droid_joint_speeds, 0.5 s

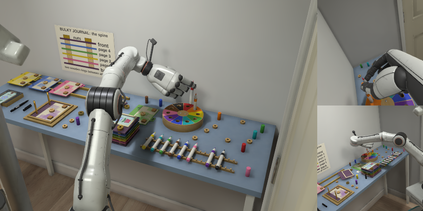R joints -43 40 58 -101 115 127, 740 273 167, 78 -19 -59, -20 -98 5, 0, tips 30 53 177, 31 81 176, 8 57 90, -14 54 83, -31 53 78. Torso joints 287. Base. Camera -168 -559 811, 56 65 -52, 75 -66 0

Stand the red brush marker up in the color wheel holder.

[-0.06, 0.30, -0.29, -0.17, 0.12, 0.18, 1.00, 0.000, 0.000, 0.000, 0.000, 0.000, 0.000, 0.000, 0.000, 0.000, 0.000, 0.000, 0.000, 0.000, 0.000, 0.000, 0.000, 0.000, 0.000, 0.000]
